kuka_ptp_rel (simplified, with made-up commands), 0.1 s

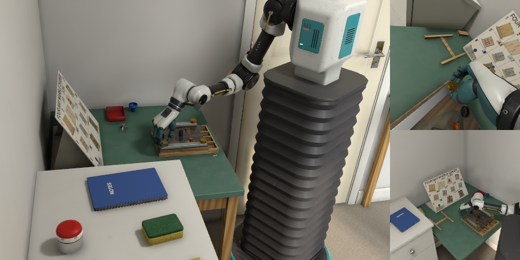R joints -4 21 99 15 -59 9, 431 -352 63, -1 -1 -100, 100 -7 -1, 24, tips 13 27 124, 24 67 125, 6 66 124, -10 42 56, -22 41 51. Torso joints 452. Base. Camera 1473 763 978, -64 -59 -49, -70 71 6

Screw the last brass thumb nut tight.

PTP_REL {A1 1.20, A2 2.68, A3 -1.46, A4 9.37, A5 -1.08, A6 -11.56}
GRIP(26.0)
SET_middle({middle_x 1.0, middle_y 1.1, middle_z 0.2})
SET_little({little_x -1.1, little_y 0.8, little_z 2.2})
